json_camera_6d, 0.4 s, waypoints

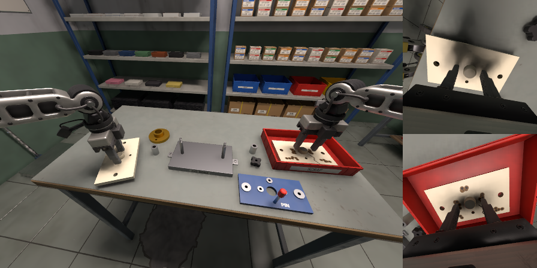R 385 46 496, 0 76 65, 99 8 -10, 50. L -290 71 472, 0 76 65, -24 -63 74, 50. Base. Head 1 40. Camera 399, 0 -76 -64
{"right": {"position": [0.385, 0.046, 0.496], "rotation": [0.130, -0.642, 0.756, 0.992, 0.084, -0.099], "gripper": 0.050}, "left": {"position": [-0.290, 0.071, 0.472], "rotation": [-0.971, 0.154, -0.184, -0.240, -0.629, 0.739], "gripper": 0.050}, "base": [0.000, 0.000, 0.000], "head": [0.023, 0.700]}

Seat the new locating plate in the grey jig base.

{"right": {"position": [0.385, 0.004, 0.460], "rotation": [0.130, -0.641, 0.756, 0.992, 0.083, -0.100], "gripper": 0.050}, "left": {"position": [-0.290, 0.071, 0.471], "rotation": [-0.971, 0.155, -0.184, -0.240, -0.630, 0.739], "gripper": 0.000}, "base": [0.000, 0.000, 0.000], "head": [0.023, 0.700]}
